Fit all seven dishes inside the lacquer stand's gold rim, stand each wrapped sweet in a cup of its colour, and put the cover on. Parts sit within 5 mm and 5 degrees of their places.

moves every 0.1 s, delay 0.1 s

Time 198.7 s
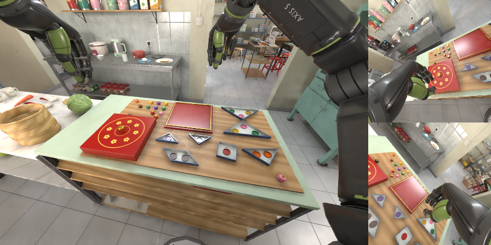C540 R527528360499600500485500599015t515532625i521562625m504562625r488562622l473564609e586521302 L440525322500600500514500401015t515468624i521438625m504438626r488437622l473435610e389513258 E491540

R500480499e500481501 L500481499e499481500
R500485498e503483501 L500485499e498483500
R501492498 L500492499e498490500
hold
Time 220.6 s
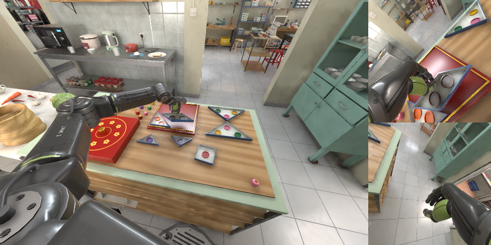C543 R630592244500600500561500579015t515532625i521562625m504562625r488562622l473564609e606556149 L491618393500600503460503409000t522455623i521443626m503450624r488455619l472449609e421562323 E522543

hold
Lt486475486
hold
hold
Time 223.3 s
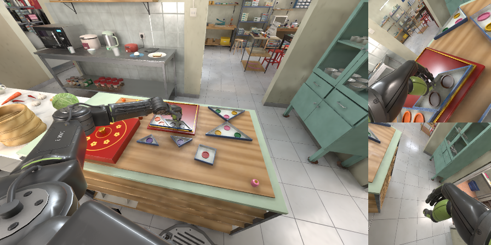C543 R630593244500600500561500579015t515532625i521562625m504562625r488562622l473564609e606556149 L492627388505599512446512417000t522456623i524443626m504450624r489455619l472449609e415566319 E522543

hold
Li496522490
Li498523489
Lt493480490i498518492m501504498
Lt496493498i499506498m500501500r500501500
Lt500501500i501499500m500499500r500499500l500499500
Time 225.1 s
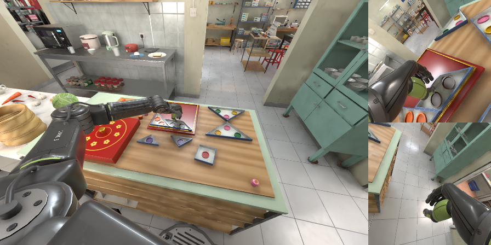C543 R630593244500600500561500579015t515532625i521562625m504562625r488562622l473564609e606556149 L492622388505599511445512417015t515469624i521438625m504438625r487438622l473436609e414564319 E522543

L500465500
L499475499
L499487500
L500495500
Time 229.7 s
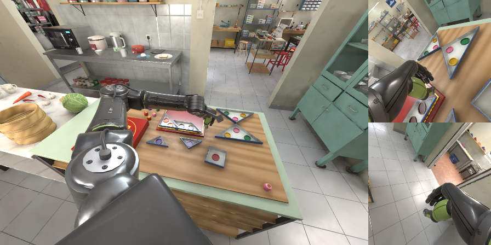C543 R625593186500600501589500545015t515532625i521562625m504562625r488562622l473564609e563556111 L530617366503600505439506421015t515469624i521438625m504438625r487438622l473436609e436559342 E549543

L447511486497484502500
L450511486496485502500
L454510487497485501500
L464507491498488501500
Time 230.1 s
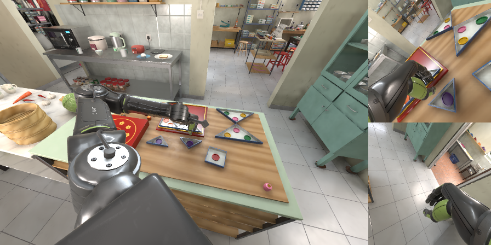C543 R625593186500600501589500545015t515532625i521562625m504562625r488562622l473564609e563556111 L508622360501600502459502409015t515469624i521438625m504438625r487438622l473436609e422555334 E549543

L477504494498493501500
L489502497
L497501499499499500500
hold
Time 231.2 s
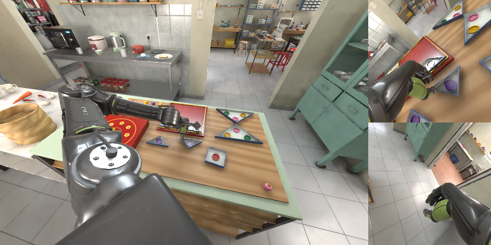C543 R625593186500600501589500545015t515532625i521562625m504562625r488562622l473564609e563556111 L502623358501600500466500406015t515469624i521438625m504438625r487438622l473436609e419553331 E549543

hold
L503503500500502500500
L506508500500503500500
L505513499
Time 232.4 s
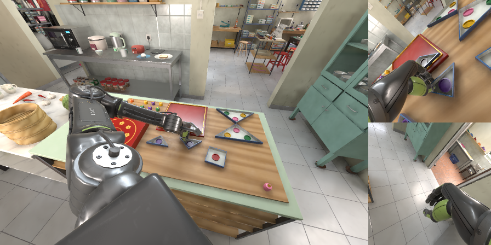C543 R625593186500600501589500545015t515532625i521562625m504562625r488562622l473564609e563556111 L504631358501600500463500407000t515460625i521444626m504447626r487449622l472445609e422556334 E549543

Lt504469483i499521491m501508495
L500498501r501506497
L500491501t504470484i499521490m500509495l500502500
L499483503500498500500t504471485i501522490
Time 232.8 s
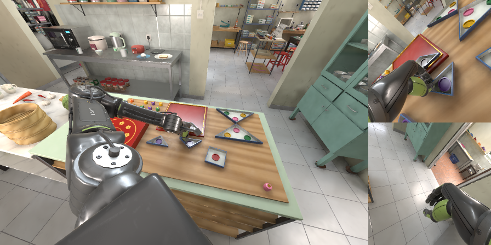C543 R625593186500600501589500545015t515532625i521562625m504562625r488562622l473564609e563556111 L504630358501600500463500407000t515458624i519445626m504448625r487452621l472449609e421555333 E549543

L495475511500492500500r501503499
L491472520501486500500
L486478529502480501500
L483487535502475501500
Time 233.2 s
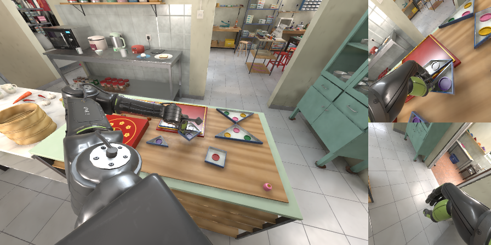C543 R625593186500600501589500545015t515532625i521562625m504562625r488562622l473564609e563556111 L500620366500600501481501402000t516458624i519445626m503449624r488453621l472451609e420554332 E549543

L482494539501472500500
L481498540502472501500
L480499540502472502500
L480499540502472501500t502470485m502507497e517504512
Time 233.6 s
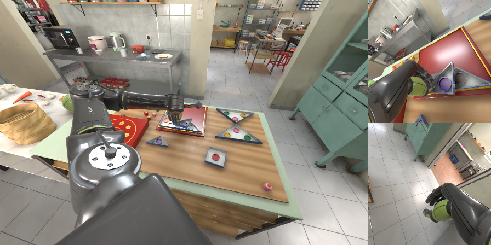C543 R625593186500600501589500545015t515532625i521562625m504562625r488562622l473564609e563556111 L491619383498600503523503403000t516458624i519445626m503449624r488453621l472451609e425556336 E549543

L481499539502471501500e520503512
L481498540502471502500
L480500539502472502500
L481499540502472502500
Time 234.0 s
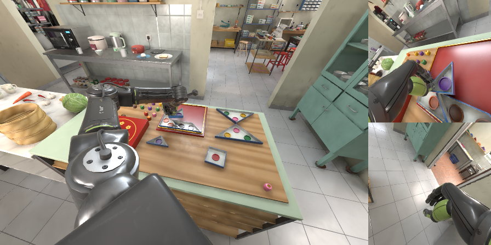C543 R625593186500600501589500545015t515532625i521562625m504562625r488562622l473564609e563556111 L483619400495600503561506421000t516458624i519445626m505448625r488453621l472451609e435558341 E549543

L482499538502473502500
L483499535501476502500
L487498526501482502500
L491498516501488501500
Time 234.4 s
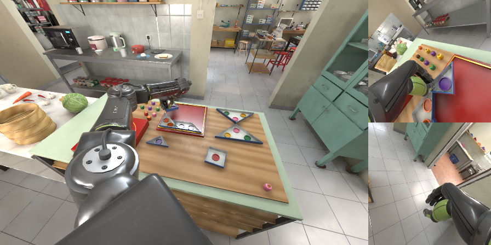C543 R625593186500600500589500545015t515532625i521562625m504562625r488562622l473564609e563556110 L476619415492600501585508448000t516458624i519445626m505448625r488453621l472451609e448561345 E549543

L496498508501494501500
hold
hold
hold
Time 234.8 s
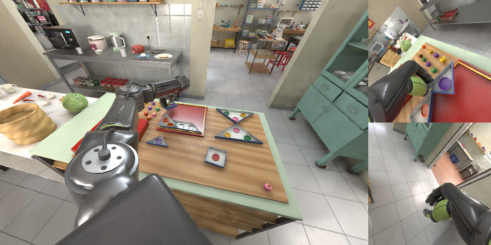C543 R625593186500600500589500545015t515532625i521562625m504562625r488562622l473564609e563556111 L475618417491600501588509452000t516458624i519445626m505448625r488453621l472451609e451562346 E549543

hold
hold
Lt501471485i500523490r500502499
L499499499
hold
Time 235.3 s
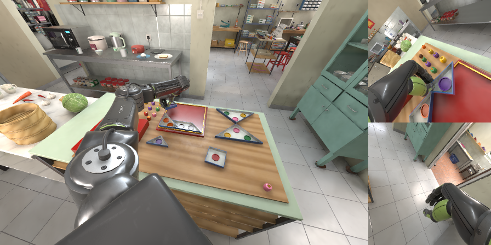C543 R625593186500600500589500545015t515532625i521562625m504562625r488562622l473564609e563556111 L475619417491600502587509452000t516459624i520446626m505448625r487452621l472451609e451562346 E549543

hold
hold
L504501505500496499500
L508504510499493498500
L509510510499493498500
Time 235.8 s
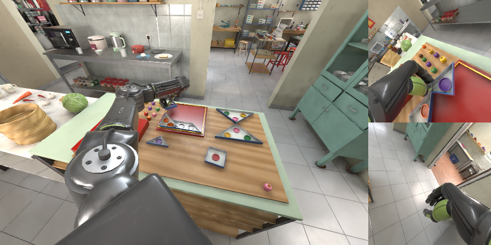C543 R625593186500600500589500545015t515532625i521562625m504562625r488562622l473564609e563556111 L476619418492600501589508456000t516459624i520446626m505448625r487452621l472451609e457563347 E549543

L506516507499495499500
L501516504
L496512503
L492506503
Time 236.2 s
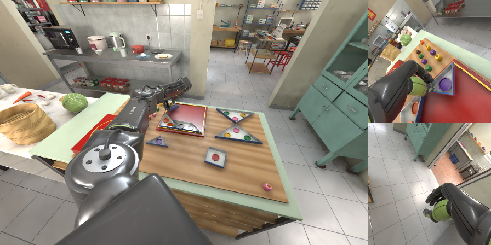C543 R625593186500600500589500545015t515532625i521562625m504562625r488562622l473564609e562556110 L477626421493600498592506461000t516459624i520446626m505448625r487452621l472451609e463566347 E549543

L491502503
L493501503t501470485i499521490r501505498
L496502502
L499502501
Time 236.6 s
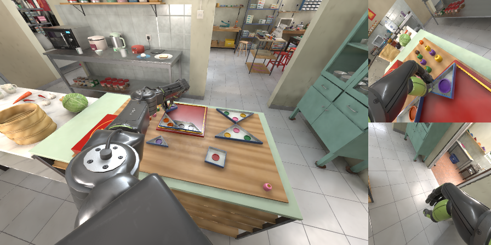C543 R625593186500600501589500545015t515532625i521562625m504562625r488562622l473564609e563556111 L474628422493600499592506461000t515459624i521447626m505448625r486450623l472451609e463567347 E549543

Li498519491r502507497
hold
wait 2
L500500501t500484494i499510496m500504498r501503498
Lt501500500i500501500m500501500r499500500
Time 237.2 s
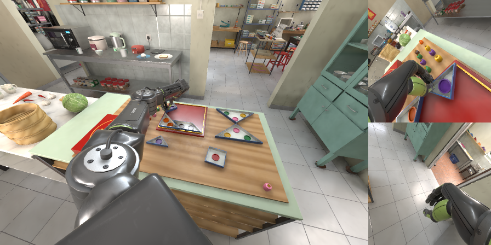C543 R625593186500600501589500545015t515532625i521562625m504562625r488562622l473564609e563556111 L474628422493600499592506461000t515460624i521447626m505448625r487450623l472451609e463567347 E549543

Lt500502500i500498500m500498500r500498500l500498500
Lt500503500i500495500m500496500r500496500l499495500
Lt500507499i500489500m500490500r501491499l499488501
Lt500507499i500491499m500492500r500488499l500490500
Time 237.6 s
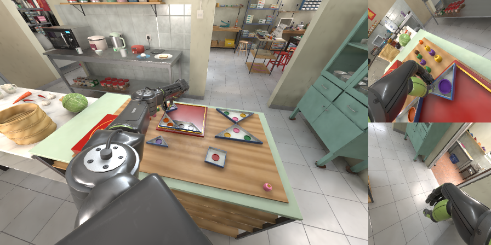C543 R625593186500600500589500545015t515532625i521562625m504562625r488562622l473564609e563556111 L474628423493600499592506461004t515464625i521444626m505445625r487447623l472447609e463567347 E549543

Lt500504500i500496500m499495500r501493499l500492500
Lr501496500l501495500
Li500501500
L499499500
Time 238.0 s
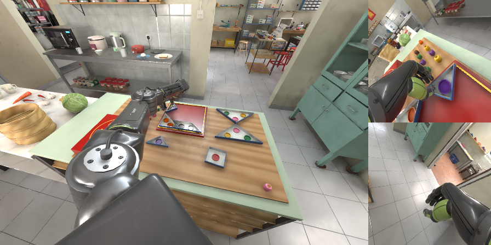C543 R625593186500600500589500545015t515532625i521562625m504562625r488562622l473564609e563556111 L474628423493600499592506461016t515469624i521438626m504438625r488438622l472436609e463567347 E549543

L500495499
L503488496500501500500e493492501
L510483489500506499500e480489500
L519482478500513499500e469489498
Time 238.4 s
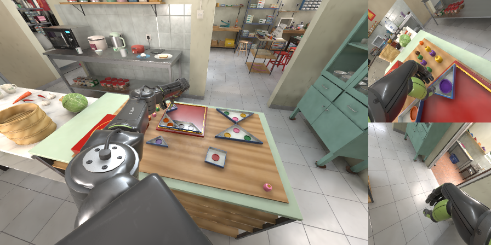C543 R625593186500600500589500545015t515532625i521562625m504562625r488562622l473564609e562556110 L476624421493600499590506457016t515469624i521438625m504438625r488438622l473436609e459564347 E549543

L528487467500519499500e468491497
L535494460499523499500
L538499456499525499500
L540500456499526499500
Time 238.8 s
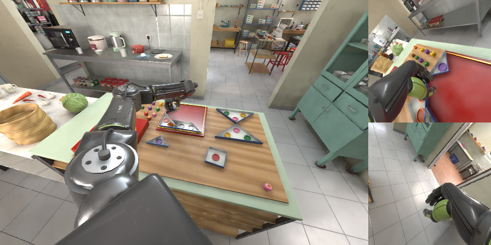C543 R625593186500600500589500545015t515532625i521562625m504562625r488562622l473564609e563556111 L490621405495600502572505431016t515469624i521438625m504438625r488437622l473436609e447561345 E549543

L540500456499526499500
L540500456498527499500
L540501455498527499500e499499500
L540500455499526499500e502499501
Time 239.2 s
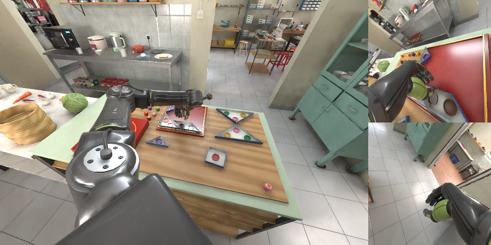C543 R625593186500600500589500545015t515532625i521562625m504562625r488562622l473564609e563556111 L507621386496600502540504408016t515469624i521438625m504438625r488437622l473436609e444561344 E549543

L540499456499526499500e507501502
L540500456498526499500e510501503
L540501457498526499500
L539500457498526499500
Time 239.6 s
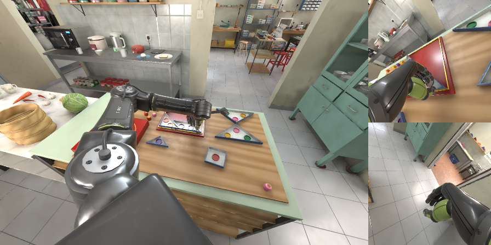C543 R625593186500600500589500545015t515532625i521562625m504562625r488562622l473564609e563556111 L524621367498600502502502400016t515469624i521438625m504438625r488437622l473436609e449562346 E549543

L539500456498526499500
L539499457499527499500
L537500459499525499500
L533501463499522500500e524503503
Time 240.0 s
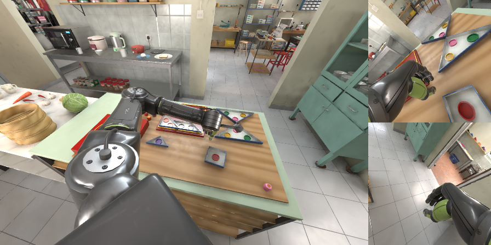C543 R625593186500600501589500545015t515532625i521562625m504562625r488562622l473564609e563556111 L540621348500600501464501407016t515469624i521438625m504438625r488437622l473436609e458565347 E549543

L526504471499517500500e520502502
L515508483499511499500
L506510492499505499500
L501505498
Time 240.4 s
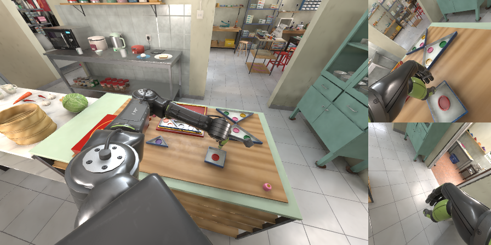C543 R625593186500600501589500545015t515532625i521562625m504562625r488562622l473564609e562556111 L548624339500600500447500415016t515469624i521438625m504438625r488437622l473436609e463567347 E549543

L500500500500500500500
hold
hold
hold
hold
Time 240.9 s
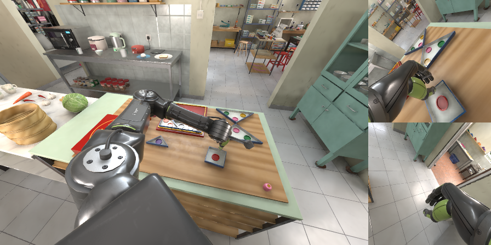C543 R625593186500600501589500545015t515532625i521562625m504562625r488562622l473564609e562556111 L548624339500600500447500415016t515469624i521438625m504438625r488437622l473436609e464567347 E549543

L499500501
L498500501
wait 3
L495502500
L491505500
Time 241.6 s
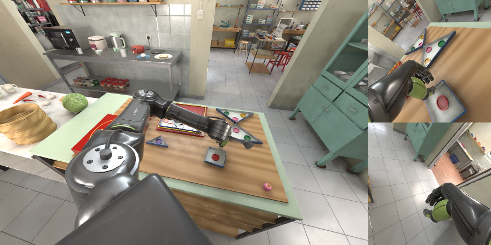C543 R625593186500600501589500545015t515532625i521562625m504562625r488562622l473564609e562556111 L548624339500600500447500415016t515469624i521438625m504438625r488437622l473436609e463567347 E549543

L489511500
L491515501t500494500i500505500m500505500r500505500l500505500
L495514501
L498511500t500495500i500506500m500505500r500506500l500506500
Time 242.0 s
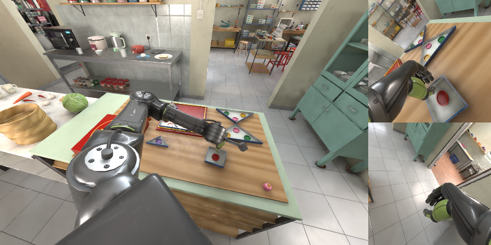C543 R625593186500600501589500545015t515532625i521562625m504562625r488562622l473564609e563556111 L544630339500600500447500415010t515466625i521440626m504441626r488440622l472438609e460569347 E549543

L499506500t500495500i500501500m500506500r500506500l500506500
Lt500495500m500505500r500506500l500506500
Lt500495500m500505500
Lt501494498i499505499m500502499r500504500l500504500
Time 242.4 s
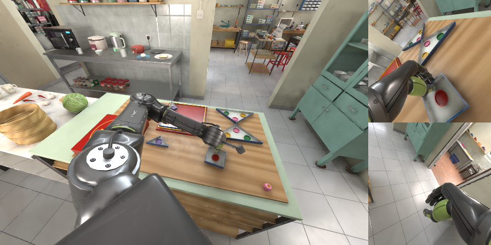C543 R625593186500600501589500545015t515532625i521562625m504562625r488562622l473564609e562556111 L544632339500600500448500415001t515461625i521442626m504446626r488447622l472446610e460570346 E549543

Lt502482492i499512496m500505496
Lt504471485i499517493m501509494
L500498500t504469483i499517492r501506497
L499491501i499518492m501510495l500501500
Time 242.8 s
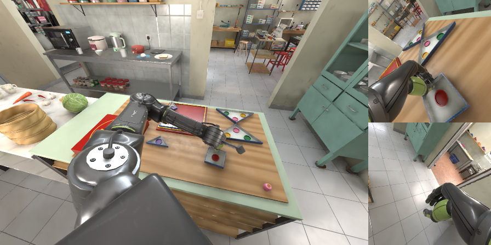C543 R625593186500600501589500545015t515532625i521562625m504562625r488562622l473564609e562556111 L544632339500600500447500415000t516458624i521445625m504447625r488449622l472449610e460570346 E549543

L498482503500501499500
L493473511500504499500t502470484r500504498
L487468521500506500500i493516493m500508496
L479472533500509500500
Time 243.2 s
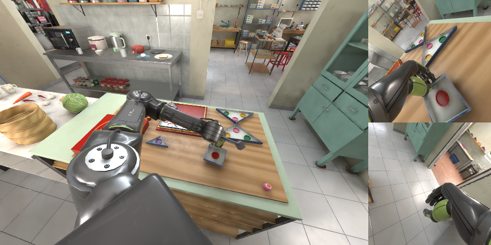C543 R625593186500600501589500545015t515532625i521562625m504562625r488562622l473564609e562556111 L542623343501600501444501417000t518460624i527447625m505448625r487450622l472450610e453564346 E549543

L474481541500511500500
L471490546500512499500
L470496547501513499500i499519492
L470499547501513499500
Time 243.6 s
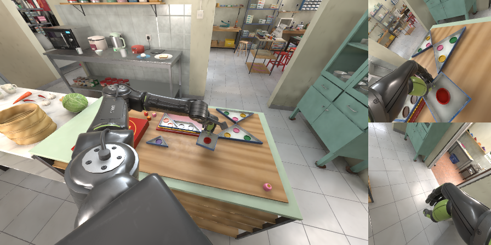C543 R625593186500600501589500545015t515532625i521562625m504562625r488562622l473564609e563556111 L532617360501600501431501427000t517458624i520444626m505449624r488453620l472450610e436558341 E549543

L471499547501513499500
L471499547501513500500t500471484i502519491m500507497
L470499547502513500500
L470499546502513499500
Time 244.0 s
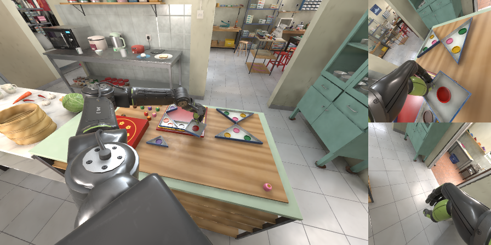C543 R625593186500600501589500545015t515532625i521562625m504562625r488562622l473564609e563556111 L519617380502600501418502442000t517458624i517444625m504449624r488454620l472450610e428556338 E549543

L470499546501513500500
L471499546501513500500
L472499545501513500500t499471485i502520491m500506497e515502509
L474499542501511500500
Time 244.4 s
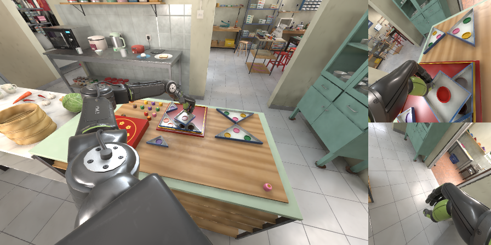C543 R625593186500600501589500545015t515532625i521562625m504562625r488562622l473564609e563557111 L507617400504600502409504459000t517457623i518444625m504449625r488454620l472450610e432557339 E549543

L478499536501510500500
L484504523501507500500t497471485i498518492r501504498
L491507512501504500500
L496505504t497470484i496516493
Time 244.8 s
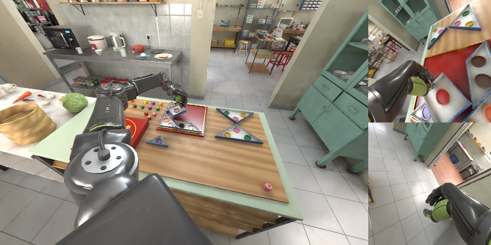C543 R625592186500600500589500545015t515532625i521562625m504562625r488562622l473564609e563556110 L499618414505600502404506471000t517459624i526446625m504448625r487451621l472450610e440559343 E549543

Li493513494r502506497
hold
Li496515493
L500499500500500501500t498470484i499518492r500503498
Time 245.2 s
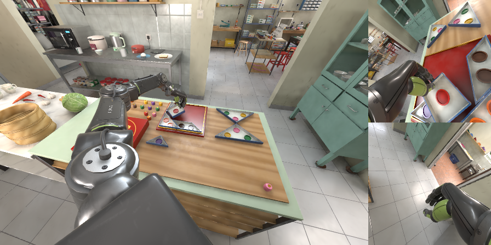C543 R625592186500600500589500545015t515532625i521562625m504562625r488562622l473564609e563556111 L499619414505600503404505472000t516458624i520444626m503449625r489453620l472450610e440559343 E549543

hold
hold
hold
L501498499
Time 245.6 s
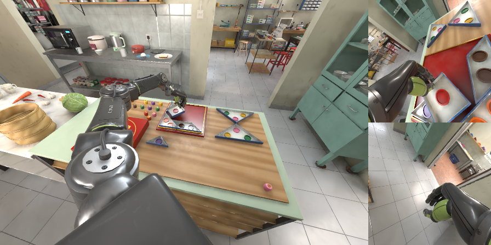C543 R625592186500600500589500545015t515532625i521562625m504562625r488562622l473564609e563556111 L498619414504600502404505472000t516459624i523445625m503449625r488452620l472450610e440559343 E549543

hold
L503499500498499503500m501506497r501505497
L505500500496498506500
L507503500496497507500
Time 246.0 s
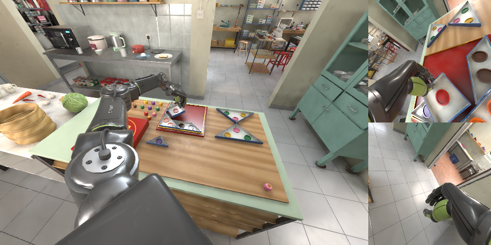C543 R625592186500600500589500545015t515532625i521562625m504562625r488562622l473564609e563556111 L499619414502600501404502471000t516459624i523445625m504448625r488452620l472450610e443559344 E549543

L506508501496497507500
L504514500497498504500
L500517499499499502500
L496514499
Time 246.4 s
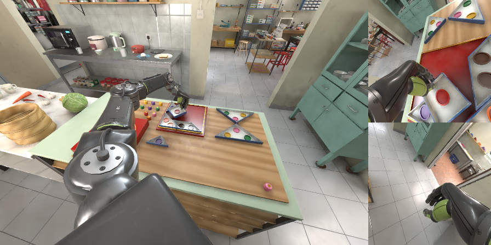C543 R625593186500600500589500545015t515532625i521562625m504562625r488562622l473564609e563556111 L501624414494600495406493468000t516459624i523445625m504448625r488452620l472450610e448561345 E549543

L494508500
L492504500
L491501500
L493500500t497470485m501505498r501505497
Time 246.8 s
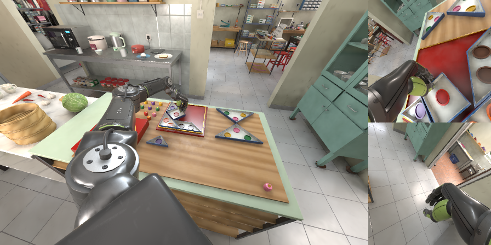C543 R625592186500600500589500545015t515532625i521562625m504562625r488562622l473564609e563556111 L498628415494600496406492467000t516459624i523445626m504448625r488452620l472450610e448562345 E549543

L495501500
hold
hold
hold
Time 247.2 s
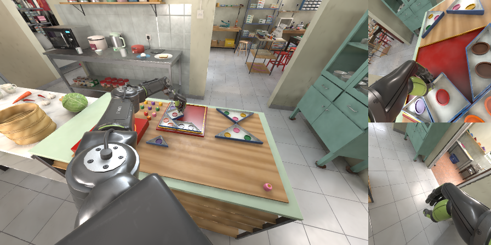C543 R625592186500600500589500545015t515532625i521562625m504562625r488562622l473564609e563556111 L496628415494600496406493467000t516459624i523445626m505448625r487452620l472450610e447563345 E549543

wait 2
Lt497484493i498510496m500503499r501503498
Lt500501500i500501500m500501500r500501500
Lt500502500i500498500m500498500r500498500l500498500
Lt500504500i501496500m500496500r500496500l500495500
Lt499507500i500491500m500492499r499490500l500485501
Lt499507500i499492500m500492500r500491500l500488500
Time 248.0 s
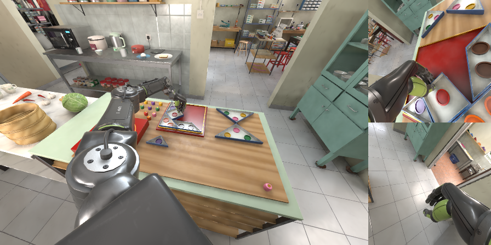C543 R625592186500600500589500545015t515532625i521562625m504562625r488562622l473564609e563556111 L496629415493600495406492468004t516463624i524442626m505445625r487449620l472446610e447563345 E549543

Li498497500r500491501l501493499
Li498501500l501498499
Lt499500500r500497501l500499500
L501499500
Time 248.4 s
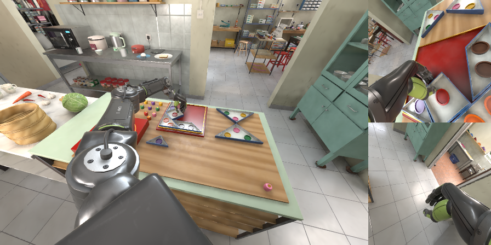C543 R625592186500600500589500545015t515532625i521562625m504562625r488562622l473564609e563556111 L496629415493600496406492468016t516469624i521437626m505438625r487439621l473436609e447563345 E549543

L501495500i500501500
L500489499
L499484497m499500500
L498482493
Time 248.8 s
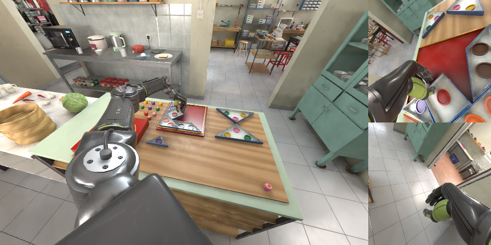C543 R625592186500600500589500545015t515532625i521562625m504562625r488562622l473564609e563556111 L496626415493600496406492468015t515468624i521438626m505438625r487438621l472435609e446561345 E549543

L495485485500500499500
L492492472500499499500
L488498461501499499500
L486499453501499498500
